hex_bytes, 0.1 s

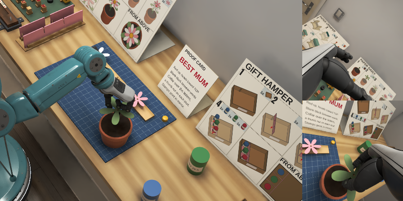R 33 1078 780, -10 100 1, 98 10 -15, 16, tips 15 25 125, 16 67 126, 6 43 73. L -391 906 1264, 99 7 -14, -14 -3 -99, 96, tips 15 12 123, 21 -106 124, 4 -106 125. Base. Camera 1236, 10 79 60, 99 -12 0

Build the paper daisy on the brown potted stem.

7FF801814800800800DB5800800800800800800800800800800800800800800800000800800800800800800800800800800800800
